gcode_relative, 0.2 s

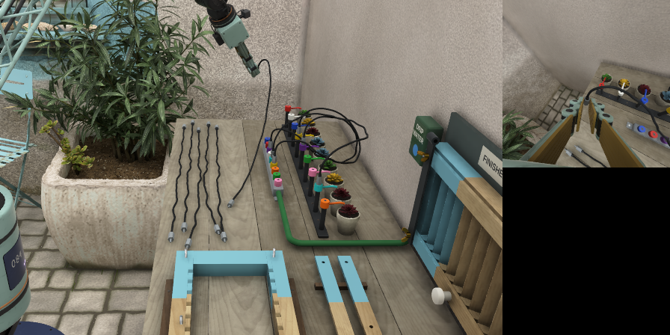R 815 626 245, 46 39 -80, 35 -91 -24, 14. Base. Camera 659 -1164 756, 9 89 -45, 100 -7 5

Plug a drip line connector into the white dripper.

G91 G1 X26.3 Y-23.9 Z-4.8 A-8.1 B-5.2 C4.0 S0.3
